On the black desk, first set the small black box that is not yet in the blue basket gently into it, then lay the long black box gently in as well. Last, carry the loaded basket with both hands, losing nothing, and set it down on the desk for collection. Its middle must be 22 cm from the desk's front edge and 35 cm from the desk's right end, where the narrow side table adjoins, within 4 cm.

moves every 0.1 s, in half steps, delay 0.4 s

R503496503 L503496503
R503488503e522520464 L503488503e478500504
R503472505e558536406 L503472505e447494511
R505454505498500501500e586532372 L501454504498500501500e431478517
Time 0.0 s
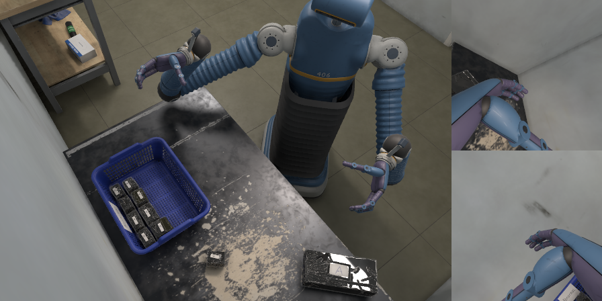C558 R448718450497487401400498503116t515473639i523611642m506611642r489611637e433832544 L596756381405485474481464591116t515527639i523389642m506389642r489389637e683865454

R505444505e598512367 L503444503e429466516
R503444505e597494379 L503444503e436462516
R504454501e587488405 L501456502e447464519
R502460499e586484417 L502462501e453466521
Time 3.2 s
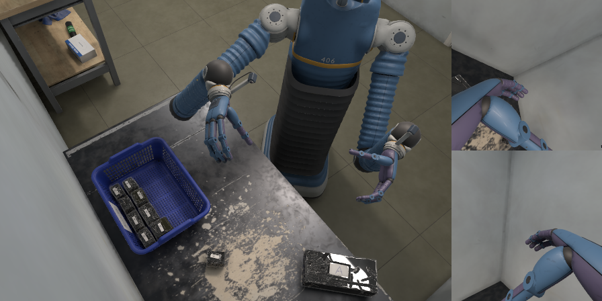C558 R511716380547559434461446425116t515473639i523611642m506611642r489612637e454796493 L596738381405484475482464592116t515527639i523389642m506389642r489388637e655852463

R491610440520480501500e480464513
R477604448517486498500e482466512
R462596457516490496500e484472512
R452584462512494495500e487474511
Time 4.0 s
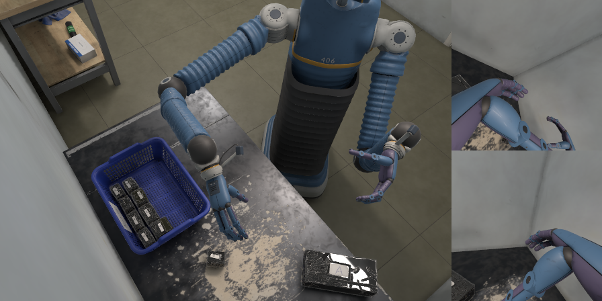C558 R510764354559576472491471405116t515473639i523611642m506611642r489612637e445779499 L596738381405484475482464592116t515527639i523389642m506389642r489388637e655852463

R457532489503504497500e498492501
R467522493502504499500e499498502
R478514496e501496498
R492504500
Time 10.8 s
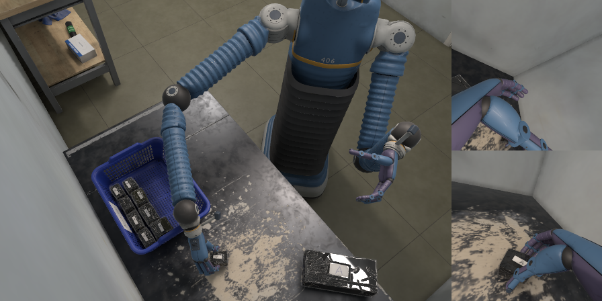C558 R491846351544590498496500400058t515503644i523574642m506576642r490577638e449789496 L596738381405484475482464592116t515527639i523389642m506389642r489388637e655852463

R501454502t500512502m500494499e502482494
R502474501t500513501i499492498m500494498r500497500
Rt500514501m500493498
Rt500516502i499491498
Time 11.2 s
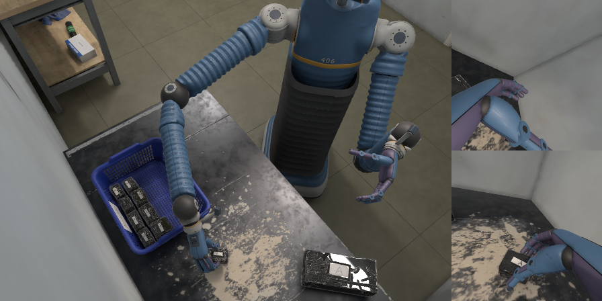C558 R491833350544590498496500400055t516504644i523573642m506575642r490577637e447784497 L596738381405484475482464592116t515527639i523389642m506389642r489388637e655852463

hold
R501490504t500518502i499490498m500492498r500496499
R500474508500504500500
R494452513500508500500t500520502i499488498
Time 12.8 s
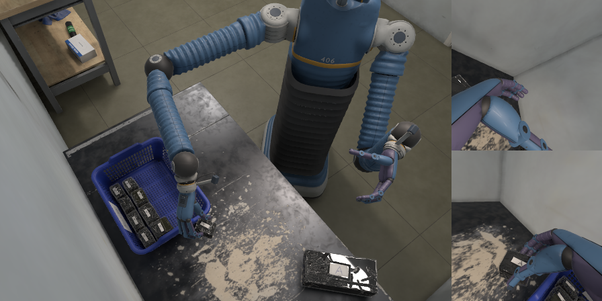C558 R478808370538590478452499412053t515506644i523572643m506575642r489576637e430769522 L595738381405484475482464592116t515527639i523389642m506389642r489388637e655852463

R470498556500536500500
R470498556500536500500
R472498552502532501500
R475498547502528501500e494496523
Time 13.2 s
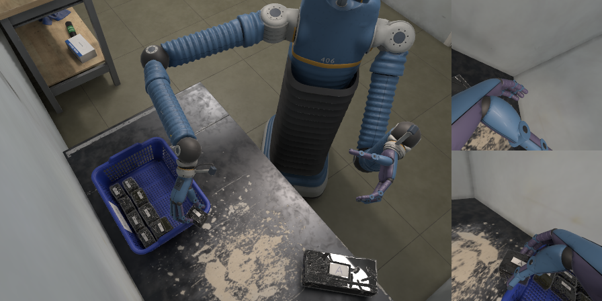C558 R471808382532590469431500428053t515506644i523572643m506575642r489576637e426769533 L596738381405484475482464592116t515527639i523389642m506389642r489388637e655852463

R482496535500522500500e496496515
R489494524500514500500t499519502i499489497m500491497r501497500e498496508
R496498514502508501500
hold
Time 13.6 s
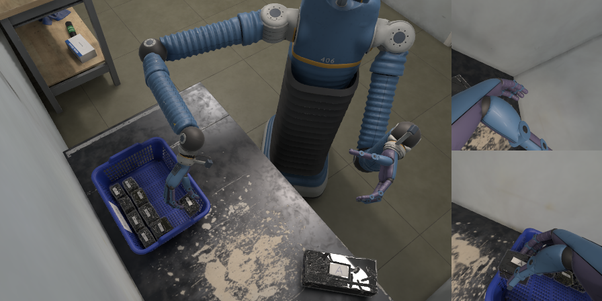C558 R463808393524590462415500448053t515506644i523572643m506575642r489576637e423768541 L596738381405484475482464592116t515527639i523389642m506389642r489388637e655852463

hold
hold
R496514501
R490534499
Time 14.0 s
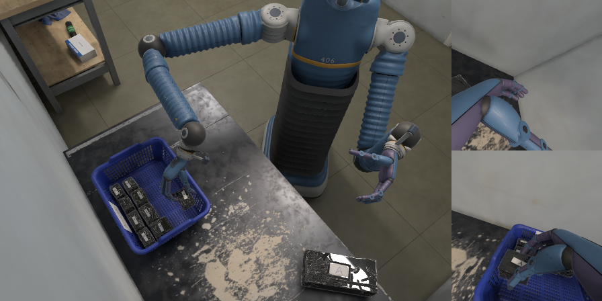C558 R461808397520590460410500456053t514506644i523572642m506575642r490576638e423768543 L596738381405484475482464592116t515527639i523389642m506389642r489388637e655852463

R492560500500502500500
R498574501t501519502
R499584502e503524495
R500584500e504522493
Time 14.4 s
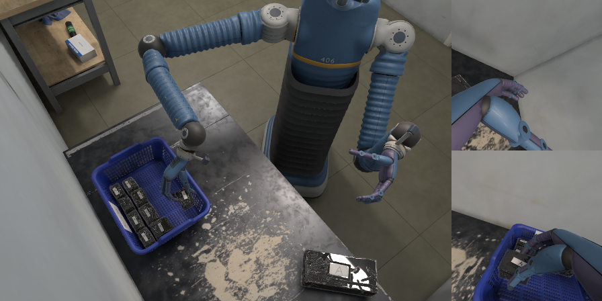C558 R460811397520590461410500456053t514506644i523572642m506575642r490576638e423769543 L596738381405484475482464592116t515527639i523389642m506389642r489388637e655852463

R502580501e504522493
R503572503
R501552502
R501534502
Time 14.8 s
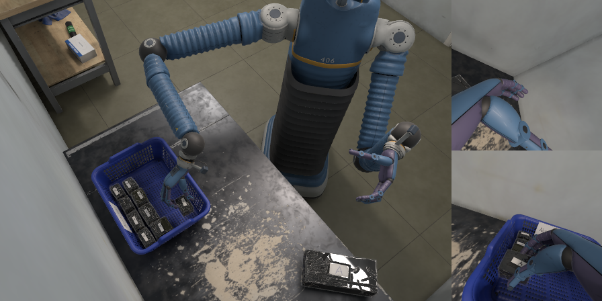C558 R459828397520590460410501457053t515506644i523572642m506575642r490576638e423773543 L596738381405484475482464592116t515527639i523389642m506389642r489388637e655852463

R501520502t502519502
R501514502t502514502i499491498m500493498r500497500
R502506501t500505500i500497499m500498499r500499500
Rt499500500i500501500m500501500r500501500
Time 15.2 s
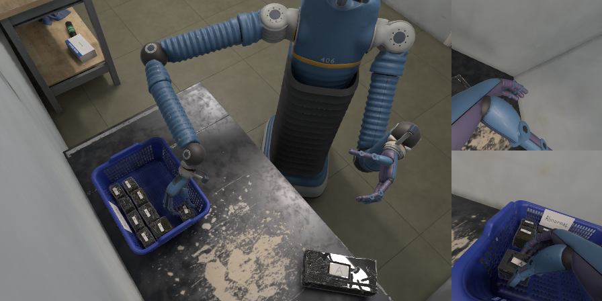C558 R459843397520590460410501457053t515506644i523572642m506575642r490576638e424777542 L596738381405484475482464592116t515527639i523389642m506389642r489388637e655852463

Rt499500500r500502500
R504504501t499500500m500501500r500502500
R504502501499500502500t499500500i500501500m500501500r500502500
Rt499498500i500503500m500503500r500504500
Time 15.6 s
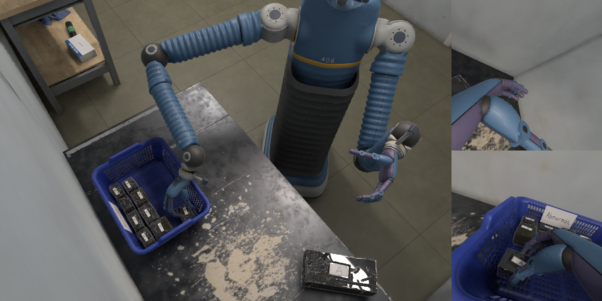C558 R459845397520590460410501457056t516504644i523573642m506575642r490576638e424778542 L596738382405484475482464592116t515527639i523389642m506389642r489388637e655852463

Rt498495499i500508500m500508500r500507500
Rt499494499i500509500m500506500
Rt499495499i500506500r500503500
Rt499496499
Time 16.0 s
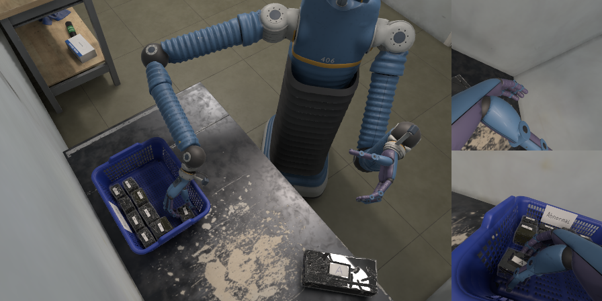C558 R459846397519590460410500457059t516502643i523575642m506577643r490578638e424778542 L596738381405484475482464592116t515527639i523389642m506389642r489388637e655852463

R503494503t500499500
R507492504t500502500
hold
Rt500502500
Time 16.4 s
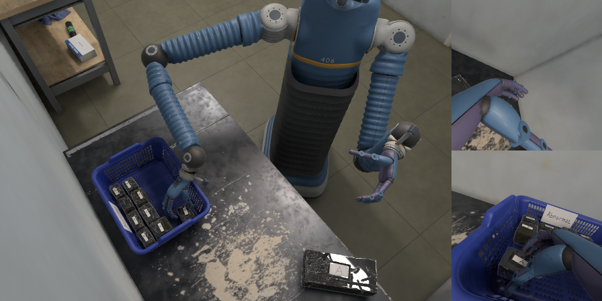C558 R459846397519590460410500457074t515495642i523584642m506583643r490584638e424778542 L596738381405484475482464592116t515527639i523389642m506389642r489388637e655852463

hold
hold
hold
Rt500501500
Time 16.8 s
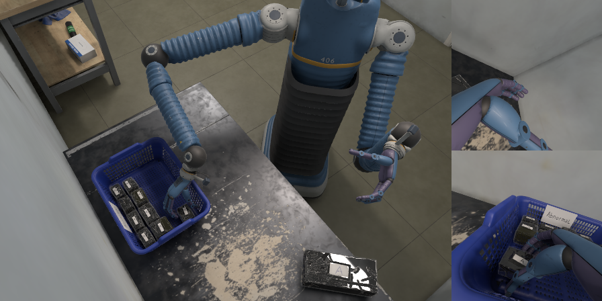C558 R459846397519590460410500457071t515497642i523584642m506583643r490584638e424778542 L596738381405484475482464592116t515527639i523389642m506389642r489388637e655852463

R499496502
Rt500501500
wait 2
R502480501
R502462501
R501440504
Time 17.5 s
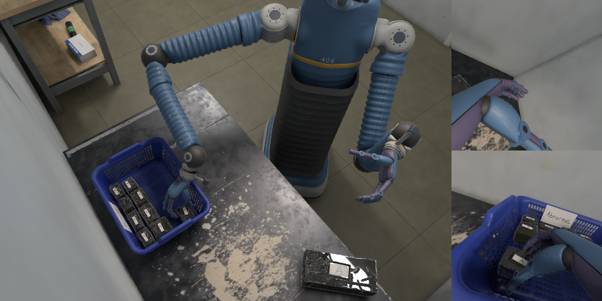C558 R459846397519590460410500457070t515499643i523584642m506583643r490584638e424778542 L596738381405484475482464592116t515527639i523389642m506389642r489388637e655852463

R500422508e497478503
R498406508e494468509
R500396506t500498500i500502500m500502500r500502500
R514396502500496500500t500495499i500505500m500506500r500505500
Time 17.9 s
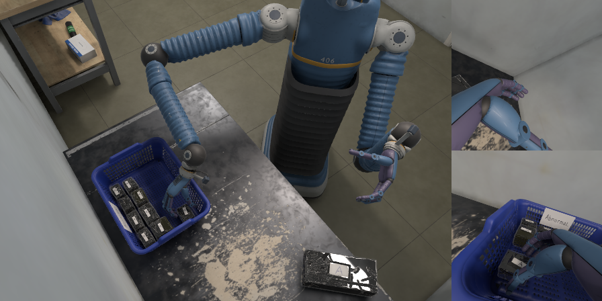C558 R459839397519590460410500457070t515499643i523584642m506583643r490584638e424776543 L596738381405484475482464592116t515527639i523389642m506389642r489388637e655852463

R535402493499490498500t500492499i500508500m500509500r500508500
R561428479499484498500t500491502i500510500m500510500r500510500
R581454468499480498500t501493501i500511500m500510500r500511499e512496454
R593478463499478498500t500488498i500511500m500510500r500511499e517500444
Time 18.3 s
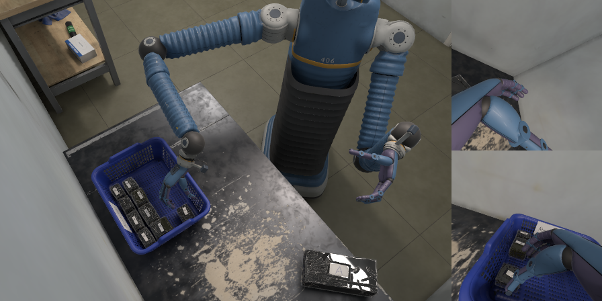C558 R460819398519590460410500456074t515497642i523586643m506586643r489587638e423770544 L596738381405484475482464592116t515527639i523389642m506389642r489388637e655852463

R595490461497478497500t500487496i500510499m500511499r500511500e519506443
R597498462497476495500t500488496i500510499m500511499r500510500e522512442
R597498462497476495500t500492497i500508500m500508500r500508500e525512438
R598496460497478497500
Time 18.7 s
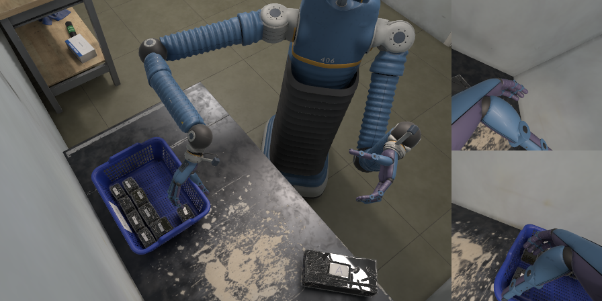C558 R475808392526589462417501444098t515486643i523600643m506599643r489600637e425769536 L596738381405484475482464592116t515527639i523389642m506389642r489388637e655852463

R598496460497478497500t500498499m500502500
R598498460497478497500
R597502462497478497500e533512438 L501496502
R597506462497478497500e538510436
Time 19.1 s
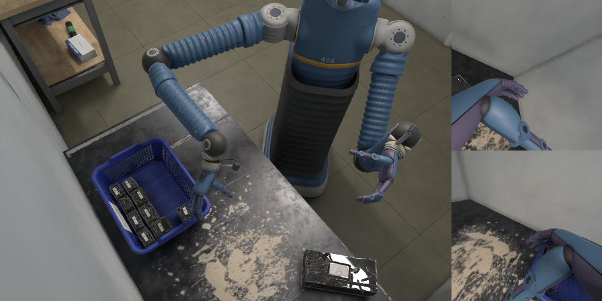C558 R496809383535587466428502431116t515474639i523611642m506610642r489611637e430771523 L596738381405484475481464592116t515527639i523389642m506389642r489388637e655852463

R596504459497480497500e540514436
R597508462497482497500e544518435
R597510462497482497500e546518436
R595510461497482495500e550518437
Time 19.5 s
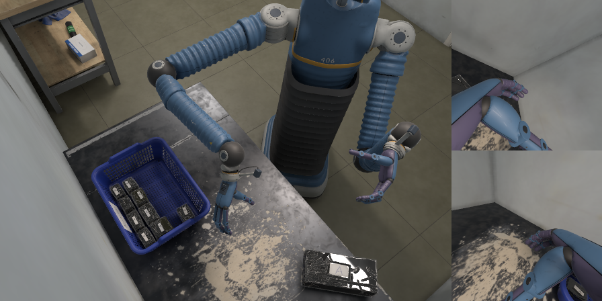C558 R517810374542586471441502420116t515473639i523611642m506611642r489612637e437773509 L595738381405484475482464592116t515527639i523389642m506389642r489388637e655852463

R595514461499482498500e554520436
R597514462499482498500e556518436
R597518462497484497500e560520437
R595520461497486497500e561522442
